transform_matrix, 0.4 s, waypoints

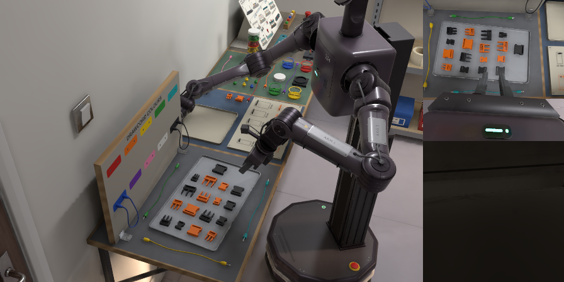R 720 -138 80, 62 78 -7, -2 -7 -100, 110. L 463 203 157, 40 -29 -87, -59 -81 0, 24. Base. Camera 816 1412 1276, -15 -77 -63, -98 20 0
right matrix: 0.782 -0.023 0.622 0.720 -0.622 -0.068 0.780 -0.138 0.025 -0.997 -0.068 0.080; gripper: 0.110
left matrix: 0.702 -0.590 0.399 0.463 -0.514 -0.807 -0.289 0.203 0.493 -0.003 -0.870 0.157; gripper: 0.024
base: 0.000 0.000 0.000

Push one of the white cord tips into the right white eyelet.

right matrix: 0.782 -0.024 0.623 0.735 -0.623 -0.068 0.779 -0.115 0.024 -0.997 -0.069 0.076
left matrix: 0.702 -0.590 0.400 0.463 -0.515 -0.807 -0.289 0.203 0.493 -0.003 -0.870 0.157
